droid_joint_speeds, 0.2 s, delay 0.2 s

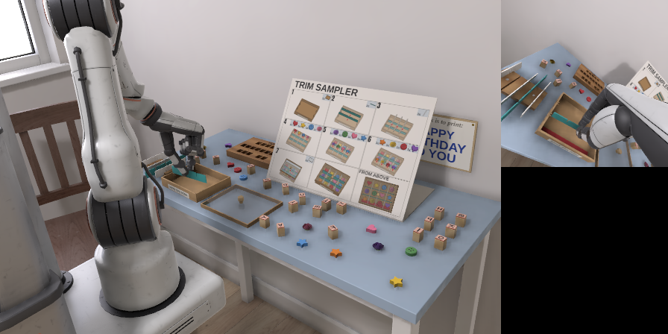R joints -54 0 130 -66 54 80, 420 285 66, 0 -10 -100, 99 -11 1, 0, tips 22 57 176, 23 75 178, 9 64 89, -14 62 80, -32 60 72. Torso joints 418. Base. Camera -289 -693 623, 63 64 -43, 68 -73 -8

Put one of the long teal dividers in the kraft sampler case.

[0.00, 0.05, -0.02, -0.01, 0.02, 0.06, 1.00, 0.000, 0.000, 0.000, 0.000, 0.000, 0.000, 0.000, 0.000, 0.000, 0.000, 0.000, 0.000, 0.000, 0.000, 0.000, 0.000, 0.000, 0.000, 0.00]
